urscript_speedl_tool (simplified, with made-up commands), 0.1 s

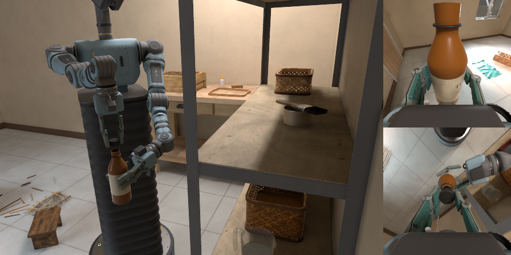R -264 326 860, 1 100 1, 93 -1 37, 32. L -269 467 853, -67 26 -70, -72 0 69, 60. Camera 1454, -1 33 95, 100 4 0

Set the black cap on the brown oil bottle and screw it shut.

right: speedl(in_tool([-0.005, -0.001, 0.041, 0.00, 0.00, 0.00]), a=5)
right: rq_move(255)
left: speedl(in_tool([0.000, 0.000, 0.000, 0.00, 0.00, 0.00]), a=5)
left: rq_move(147)
